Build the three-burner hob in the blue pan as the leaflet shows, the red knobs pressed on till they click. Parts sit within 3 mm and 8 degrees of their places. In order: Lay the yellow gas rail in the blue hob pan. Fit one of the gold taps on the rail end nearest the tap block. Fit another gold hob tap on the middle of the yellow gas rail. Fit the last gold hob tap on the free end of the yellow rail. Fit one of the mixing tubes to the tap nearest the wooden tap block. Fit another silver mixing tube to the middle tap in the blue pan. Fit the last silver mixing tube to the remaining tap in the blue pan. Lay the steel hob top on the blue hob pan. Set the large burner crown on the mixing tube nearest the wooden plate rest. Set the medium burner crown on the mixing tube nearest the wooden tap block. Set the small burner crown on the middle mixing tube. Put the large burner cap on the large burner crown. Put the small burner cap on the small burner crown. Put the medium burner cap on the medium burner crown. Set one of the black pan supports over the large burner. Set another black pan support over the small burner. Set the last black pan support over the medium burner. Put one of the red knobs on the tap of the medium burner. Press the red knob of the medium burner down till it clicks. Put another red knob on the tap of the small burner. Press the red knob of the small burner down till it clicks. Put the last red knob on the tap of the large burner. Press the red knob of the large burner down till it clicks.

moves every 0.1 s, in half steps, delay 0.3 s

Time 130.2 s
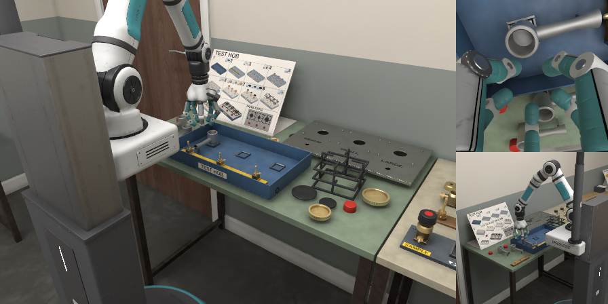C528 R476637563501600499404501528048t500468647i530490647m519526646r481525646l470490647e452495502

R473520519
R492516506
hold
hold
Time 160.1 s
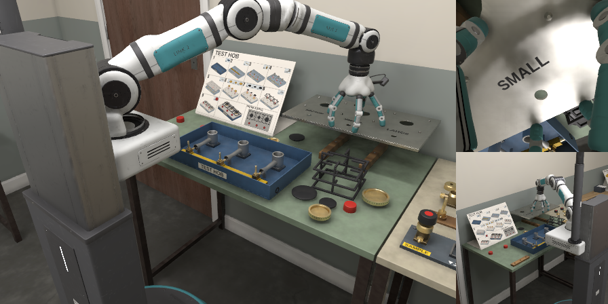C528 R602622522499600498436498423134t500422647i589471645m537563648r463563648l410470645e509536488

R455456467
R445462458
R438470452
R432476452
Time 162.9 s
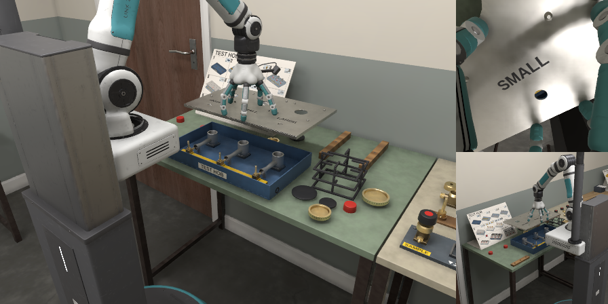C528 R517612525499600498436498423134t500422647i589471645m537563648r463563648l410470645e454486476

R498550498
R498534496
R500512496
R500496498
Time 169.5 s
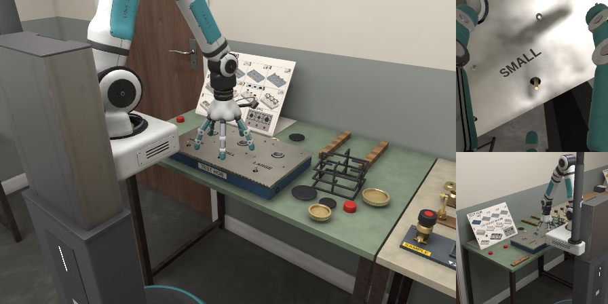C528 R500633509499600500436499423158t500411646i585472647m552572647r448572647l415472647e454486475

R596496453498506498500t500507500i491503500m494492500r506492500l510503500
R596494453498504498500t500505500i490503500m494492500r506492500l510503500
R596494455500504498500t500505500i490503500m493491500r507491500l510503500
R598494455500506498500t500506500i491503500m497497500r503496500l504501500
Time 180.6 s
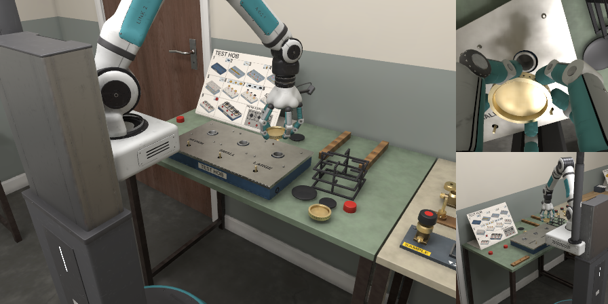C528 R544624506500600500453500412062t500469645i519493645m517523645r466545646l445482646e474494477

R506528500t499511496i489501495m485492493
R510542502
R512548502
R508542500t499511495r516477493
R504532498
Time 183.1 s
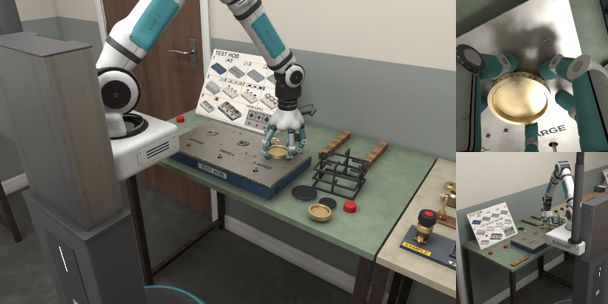C528 R547642507500600500453500412082t500458646i529490646m523532646r461552646l438479646e485502481

Rt500489500i516495499m507509500r495508500l490497500
Rr497505500l494498500
Ri505499500r499502500l499500500
Rr501499500l502501500
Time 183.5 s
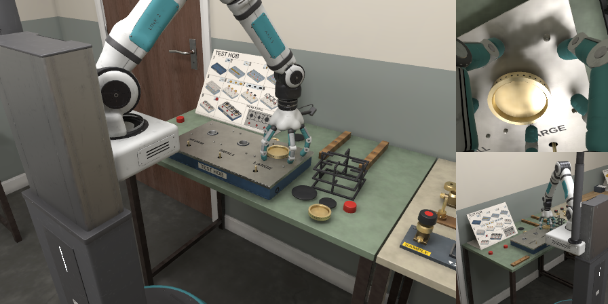C528 R547642507500600500453500412115t500441647i554482647m534547646r454563647l425475647e485502481

Rr502498500l503501500
Rr502498500
Rr502498500l502501500
Rr501498500l502501500
Rr501498500l503501500
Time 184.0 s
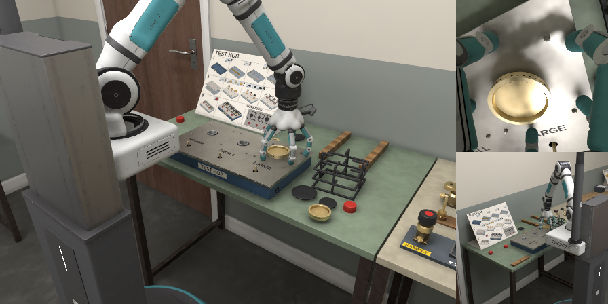C528 R547642507500600500453500412123t500435647i562480647m538552646r454564647l424475647e485502481

Rr502498500l503501500
Rr502497500l503501500
Rr502497500l503501500
Rr502497500l503501500
Rl503501500
Rr502498500l503501500
Rr502498500l503501500
Rr502497500l503501500
Rl503501500
Rr502497500l503501500
Rl503501500
Rr502497500l503501500
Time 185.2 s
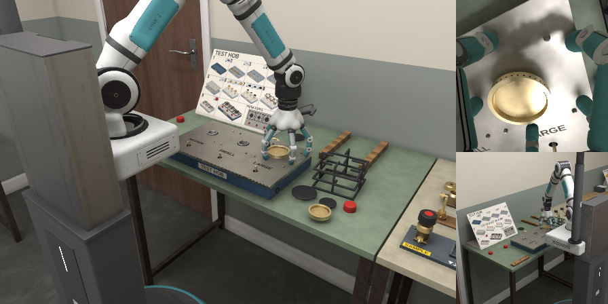C528 R547642507500600500453500412116t500435647i562480647m538552646r459556646l433478646e485502481

Rl503501500
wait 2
R500472498l501500500
R502450492500502500500i499500500m499498500r501498500l502501500
R507454466500510500500t500504500i495501500m497495500r503495500l505502500
R514474438500518500500t500508500i492502500m495493500r505493500l508503500
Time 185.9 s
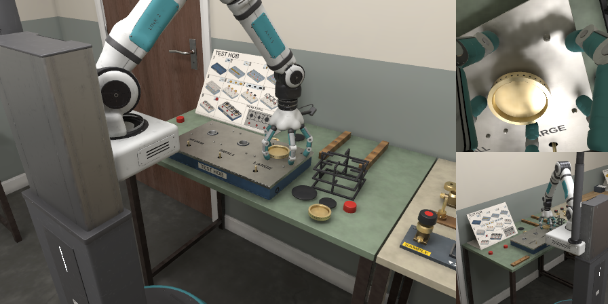C528 R547642507500600500453500412114t500435647i562480647m538552646r462553646l438480646e485502481

R523490415500524500500t500510500i490503500m494491500r506492500l510503500
R525502401500528500500t500508500i489504500m493491500r507491500l511503500
R527508395500528500500t500508500i489504500m493491500r507491500l511503500
R527508395500530500500t500509500i495502500m497496500r503496500l505501500
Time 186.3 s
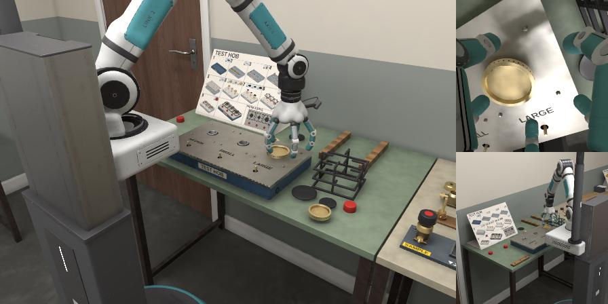C528 R549634500500600500447500415105t500439647i558481647m535548646r464549646l442482646e481498476

R527506395498530500500t500505500i495501500m497496500r503496500l505502500
R527504395498530500500t500505500i496501500r502497500l504501500
R527506395498530498500t500504499i493502499m496495499r504495499l506502499
R525508397498528498500t500501500i499501500m499499500r500499500l501500500
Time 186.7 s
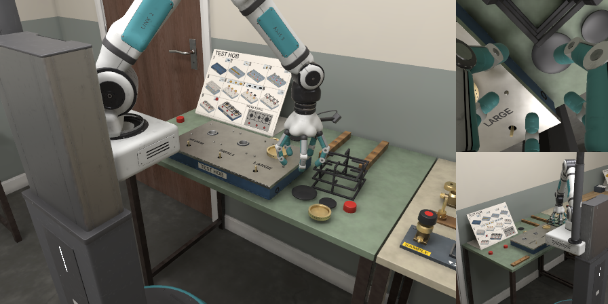C528 R555635478500600500430500429081t500450647i546485647m528538646r472539646l454485646e485499467

R523512409500526500500t500503499i496502499m498497499r502497499l504501499
R518518425500522500500t500500501i501500500m501501500r500500501l499500500
R510532454498512500500
R503542482498504498500m501502501
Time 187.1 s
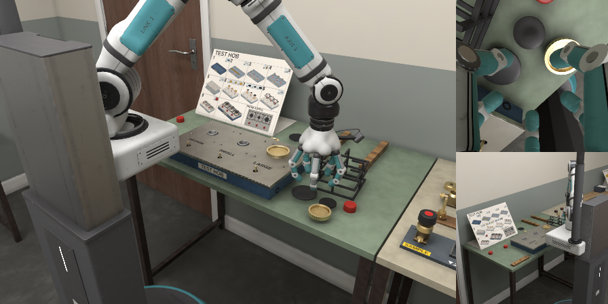C528 R561637458500600500417500444072t500455646i541486646m525535646r474536646l458486646e489502457

R500528498l499500501
hold
R496498502500500500500t500500499
hold
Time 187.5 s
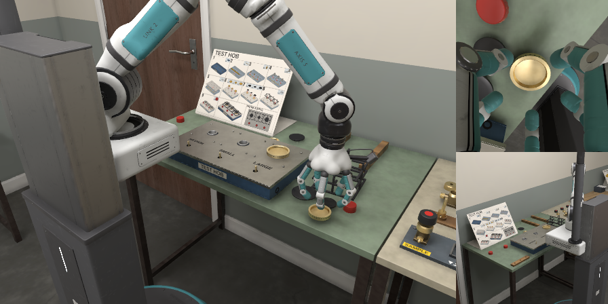C528 R564644444500600500411500455073t500455647i542487646m526535646r474536647l458486646e495507452

R498500500
R494514500
R488528502
R490532502
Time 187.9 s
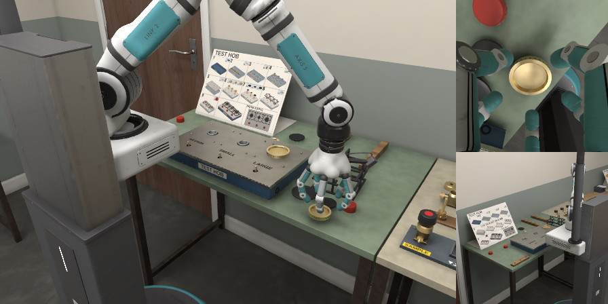C528 R564645444500600500411500455073t500455646i542487646m526536647r474536647l457486647e495508452

R494528502
R496528500
R498524500
R498514500
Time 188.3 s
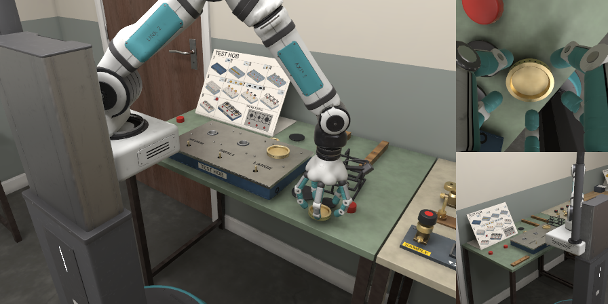C528 R563651445500600500411500455073t500455646i542487646m526536647r474536647l457486647e497510452

hold
hold
Rt500501500i499500500m499498500r502498500l502501500
Rt500504500i496501500m497496500r504495500l505502500
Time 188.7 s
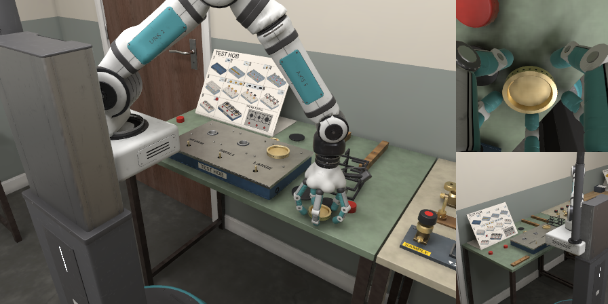C528 R563655445500600500411500455073t500455646i542487646m526536647r474536647l457486647e500513452

Rm497496500
Rt500504500i496501500m497496500r503495500l505501500
Rt500504500i496501500m497496500r500499499l505501500
Rt500504500i496501500m497496500l505501500
Rt500504500i496501500m497496500l505502500
Rt500504500i496501500m497496500l501500500
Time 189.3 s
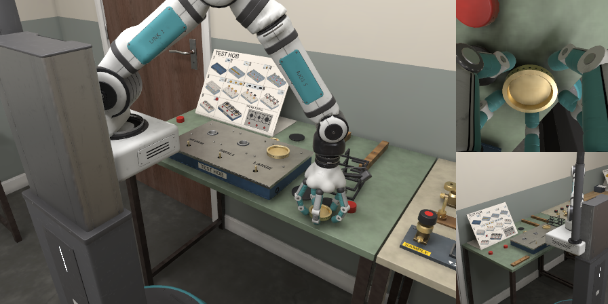C528 R563655445500600500411500455064t500459646i538488646m523532647r477531647l462488647e500513452

Rt500499500i499500500m500500499
Rt500505498i492503497m494492496r505493498l510503496
Rt500512496i485505494m490485493r510486495l520506492
Rt500517494i479507491m486480490r514482492l525508489
Ri479507491r512484492
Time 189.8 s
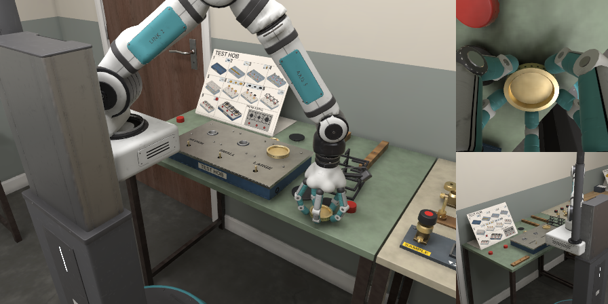C528 R563655445500600500411500455059t500463647i534489647m521529647r477531646l465488647e500513452

Rt500515494
hold
hold
hold
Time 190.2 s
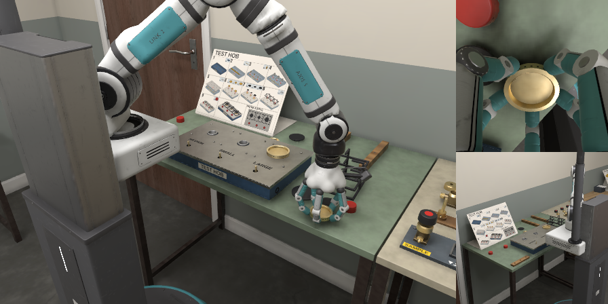C528 R563655445500600500411500455054t500465646i532489646m520528646r480528645l466490646e500513452

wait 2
R496496500
Rr510483492l524506489
hold
R498498500
R498494500
R498472502
R496448504
R485440516500494500500
R473446533500488500500
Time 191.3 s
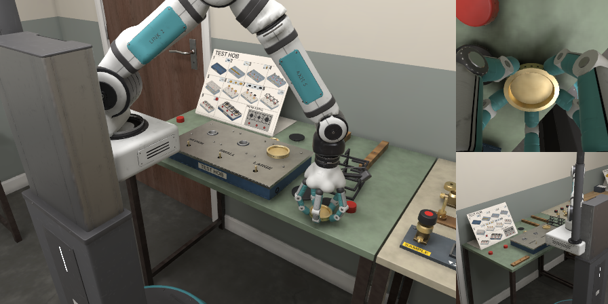C528 R563655445500600500411500455053t500465646i532489646m520528646r479528645l466489646e500512452

R458460559500482500500
R445474576500476500500
R439480584500472500500
R437478584500472500500
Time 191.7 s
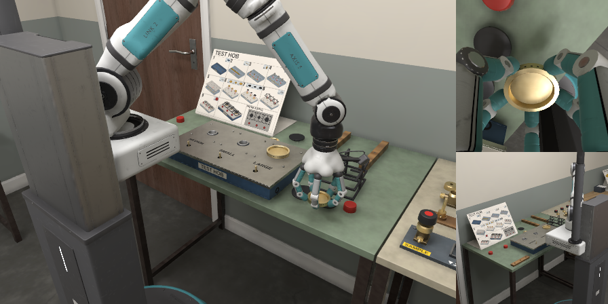C528 R560644448500600500413500452053t500465646i532489646m520528646r479528645l466489646e492505454

R437478584500472502500
R439480584502472502500
R439480584502472500500
R439480584500472500500
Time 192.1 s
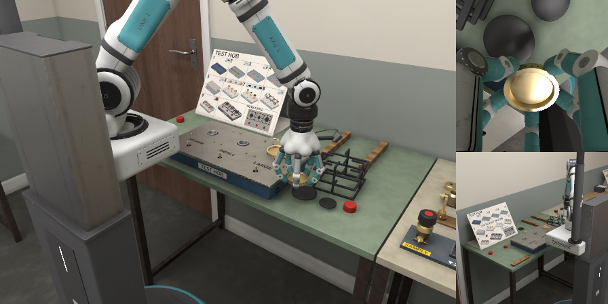C528 R548639466501600499424500435053t500465646i532489646m520528646r479528645l466489646e483497462

R439480584500470502500i480506491m487482491l524505490
R441480584502470502500
R441480582502472500500
R439480582502474500500
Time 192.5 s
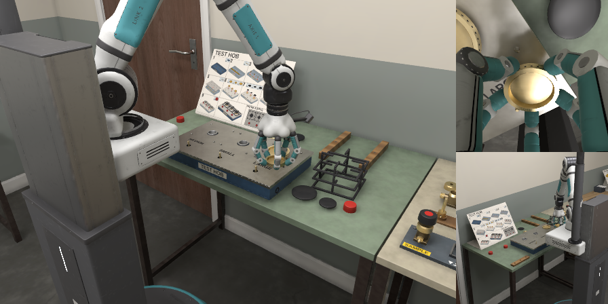C528 R535635484501600499439500421053t500465646i532489646m520528646r479528645l466489646e473492470

R439480584502472502500
R441478584500472502500
R441478584500472502500
R441480582502472502500
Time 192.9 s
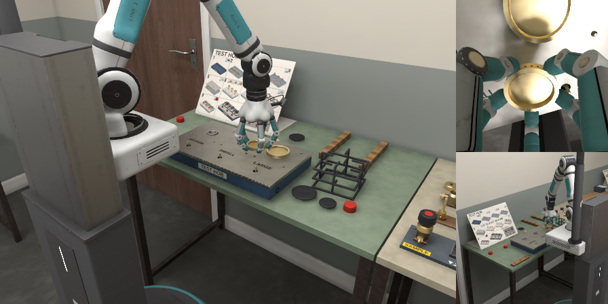C528 R521631503501600499458500409053t500465646i532489646m520528646r479528645l466489647e464489475

R441480582502472500500
R441480584502472500500
R441478584502472502500
R441478584502472502500
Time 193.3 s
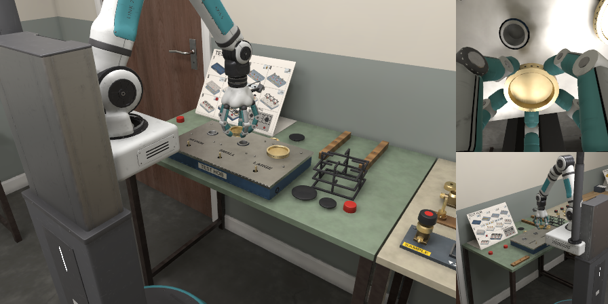C528 R508627521500600499478499402053t500465646i532489646m520528646r479528645l466489647e457487479

R443480582502472502500
R447484576502474502500
R462500553500482500500
R479516525500490500500
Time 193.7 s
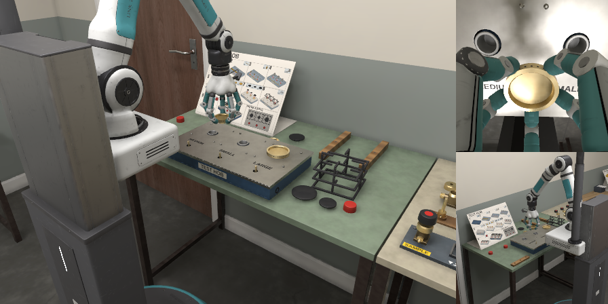C528 R495623540500600499500499400053t500465646i532489646m520528646r479528645l466489647e452487484

R494514508i479505491
hold
hold
hold
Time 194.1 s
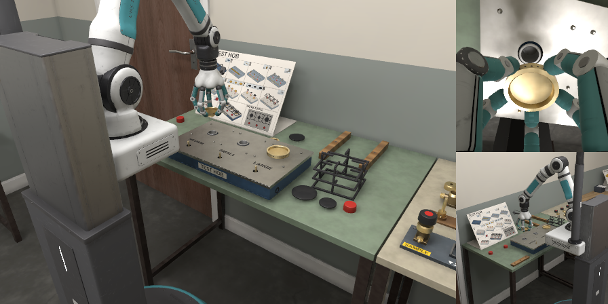C528 R486623552501600499514498401053t500465646i532489646m520528646r479528645l466489647e450489490

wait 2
R502498496
hold
R502498496
hold
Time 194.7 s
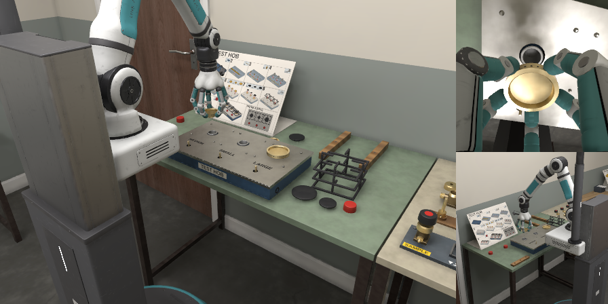C528 R486624553500600499514499401053t500465646i532489646m520528646r479528645l466489647e450489490

hold
hold
R500518498
R502538500
R502548502
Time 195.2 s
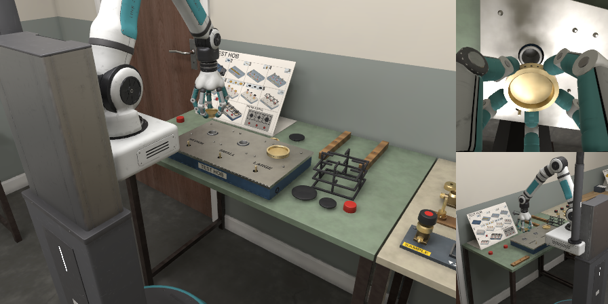C528 R487624552500600499514499401053t500465646i532489646m520528646r479528645l466489647e451489490

R502546500
R502538498502500500500m488482492r510483492
R502526498
R500520498
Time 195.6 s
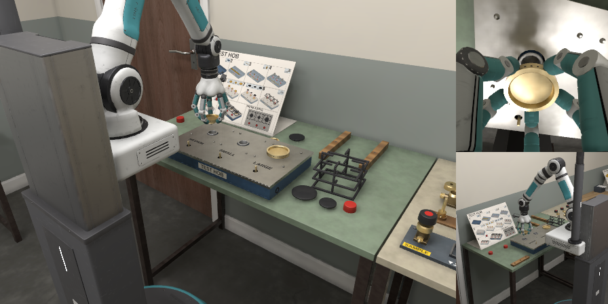C528 R487631553500600499514499401053t500465646i532489646m520528646r479528645l466489647e453492495

R500518498
R500516498
R500514498
hold
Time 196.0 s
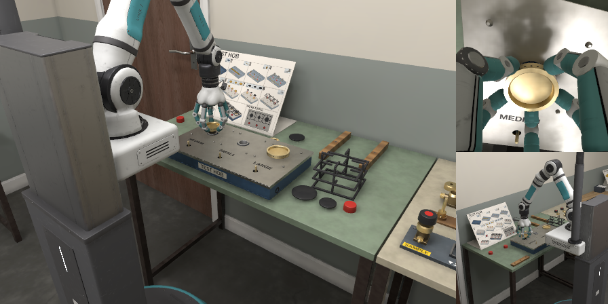C528 R487639553500600500514500401053t500465646i532489646m520527646r479528645l466489647e456495500

R500500496
hold
hold
R500500498t500512495i484504494m491486494r508487494l519504493
